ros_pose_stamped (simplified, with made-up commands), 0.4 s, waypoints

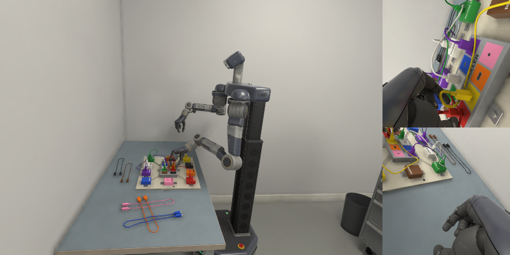R 360 -371 964, -8 11 -99, 82 57 0, 13, tips 15 27 124, 15 67 125, 6 44 74, -10 40 66, -21 39 60. L 434 88 868, 30 44 -85, -94 31 -17, 12, tips 15 -28 124, 15 -66 125, 6 -43 74, -10 -40 66, -22 -39 59. Base. Camera 499 1340 1485, -13 -95 -27, -99 12 5
right_pose: {position: {x: 0.3598, y: -0.3706, z: 0.9639}, orientation: {x: -0.461, y: -0.885, z: -0.032, w: 0.060}}
right_gripper: {position: 0.0134}
right_thumb: {thumb_x: 0.0152, thumb_y: 0.0269, thumb_z: 0.1244}
right_index: {index_x: 0.0150, index_y: 0.0670, index_z: 0.1251}
right_middle: {middle_x: 0.0064, middle_y: 0.0436, middle_z: 0.0744}
right_ring: {ring_x: -0.0097, ring_y: 0.0400, ring_z: 0.0658}
right_little: {little_x: -0.0214, little_y: 0.0388, little_z: 0.0597}
left_pose: {position: {x: 0.4340, y: 0.0880, z: 0.8680}, orientation: {x: -0.582, y: 0.766, z: 0.086, w: 0.261}}
left_gripper: {position: 0.0117}
left_thumb: {thumb_x: 0.0151, thumb_y: -0.0278, thumb_z: 0.1243}
left_index: {index_x: 0.0153, index_y: -0.0659, index_z: 0.1253}
left_middle: {middle_x: 0.0060, middle_y: -0.0432, middle_z: 0.0740}
left_ring: {ring_x: -0.0098, ring_y: -0.0402, ring_z: 0.0662}
left_little: {little_x: -0.0215, little_y: -0.0394, little_z: 0.0592}
base: {forward: 0.0000, left: 0.0000, turn_left: 0.000}

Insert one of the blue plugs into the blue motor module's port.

right_pose: {position: {x: 0.3595, y: -0.3708, z: 0.9640}, orientation: {x: -0.461, y: -0.885, z: -0.032, w: 0.060}}
right_gripper: {position: 0.0140}
right_thumb: {thumb_x: 0.0154, thumb_y: 0.0265, thumb_z: 0.1241}
right_index: {index_x: 0.0149, index_y: 0.0666, index_z: 0.1251}
right_middle: {middle_x: 0.0063, middle_y: 0.0429, middle_z: 0.0737}
right_ring: {ring_x: -0.0098, ring_y: 0.0400, ring_z: 0.0657}
right_little: {little_x: -0.0211, little_y: 0.0389, little_z: 0.0592}
left_pose: {position: {x: 0.4212, y: 0.0781, z: 0.9185}, orientation: {x: -0.585, y: 0.789, z: 0.060, w: 0.177}}
left_thumb: {thumb_x: 0.0156, thumb_y: -0.0275, thumb_z: 0.1243}
left_index: {index_x: 0.0152, index_y: -0.0656, index_z: 0.1253}
left_middle: {middle_x: 0.0058, middle_y: -0.0433, middle_z: 0.0736}
left_ring: {ring_x: -0.0099, ring_y: -0.0404, ring_z: 0.0657}
left_little: {little_x: -0.0213, little_y: -0.0394, little_z: 0.0586}
base: {forward: 0.0001, left: -0.0001, turn_left: 0.000}
